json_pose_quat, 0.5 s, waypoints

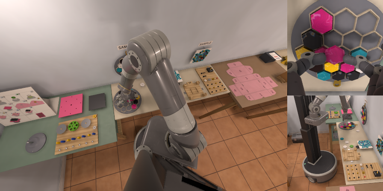R 293 420 49, 4 7 -100, -54 84 3, 36, tips 0 -32 158, 30 109 168, 0 27 160, -30 111 168. Base. Head 19 64. Camera -2 177 877, 41 14 -90, 32 -95 0
{"arm": {"position": [0.293, 0.420, 0.049], "rotation": [0.031, -0.281, 0.959, 0.026], "gripper": 0.036, "thumb": [0.000, -0.032, 0.158], "index": [0.030, 0.109, 0.168], "middle": [0.000, 0.027, 0.160], "ring": [-0.030, 0.111, 0.168]}, "base": [0.000, 0.000, 0.000], "head": [0.327, 1.121]}

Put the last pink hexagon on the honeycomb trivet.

{"arm": {"position": [0.246, 0.442, 0.039], "rotation": [0.032, -0.282, 0.959, 0.022], "gripper": 0.021, "thumb": [0.000, -0.029, 0.157], "middle": [0.000, 0.025, 0.159], "ring": [-0.030, 0.111, 0.167]}, "head": [0.325, 1.120]}
